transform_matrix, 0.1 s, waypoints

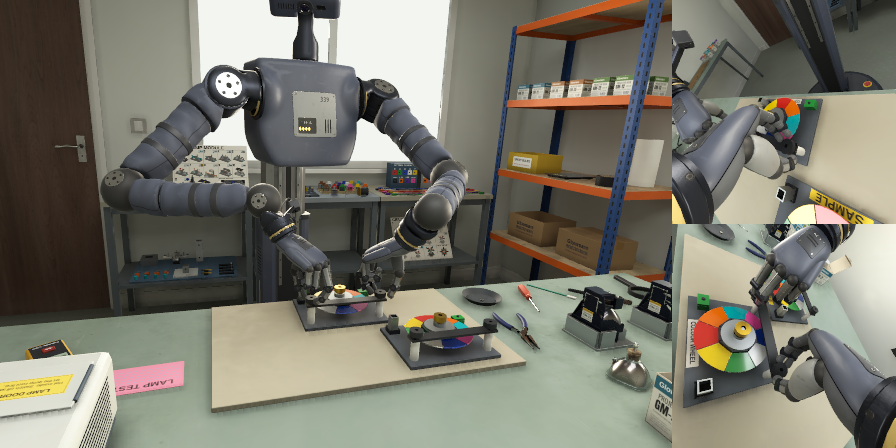R 405 -137 80, 0 0 -100, 77 63 0, 19, tips 15 30 123, 23 65 124, 6 65 124, -10 40 64, -21 39 57. L 440 18 81, 0 0 -100, 86 50 0, 29, tips 15 -25 124, 24 -69 125, 7 -69 125, -10 -40 66, -22 -39 59. Base. Camera 1148 -489 444, -85 47 -24, 47 88 3
right matrix: -0.634 0.773 -0.001 0.405 0.773 0.634 0.001 -0.137 0.001 0.000 -1.000 0.080; gripper: 0.019; thumb: 0.015 0.030 0.123; index: 0.023 0.065 0.124; middle: 0.006 0.065 0.124; ring: -0.010 0.040 0.064; little: -0.021 0.039 0.057
left matrix: -0.502 0.865 -0.003 0.440 0.865 0.502 0.005 0.018 0.006 0.000 -1.000 0.081; gripper: 0.029; thumb: 0.015 -0.025 0.124; index: 0.024 -0.069 0.125; middle: 0.007 -0.069 0.125; ring: -0.010 -0.040 0.066; little: -0.022 -0.039 0.059
base: 0.000 0.000 0.000

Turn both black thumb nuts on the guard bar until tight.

right matrix: -0.634 0.773 0.000 0.405 0.773 0.634 0.001 -0.136 0.001 0.001 -1.000 0.080; gripper: 0.030; thumb: 0.014 0.023 0.125; index: 0.024 0.068 0.126; middle: 0.006 0.069 0.126; ring: -0.010 0.040 0.067; little: -0.021 0.039 0.060
left matrix: -0.504 0.864 -0.007 0.440 0.864 0.504 0.003 0.018 0.006 -0.004 -1.000 0.081; gripper: 0.028; thumb: 0.015 -0.026 0.124; middle: 0.006 -0.069 0.125; ring: -0.010 -0.040 0.067
base: 0.000 0.000 0.001
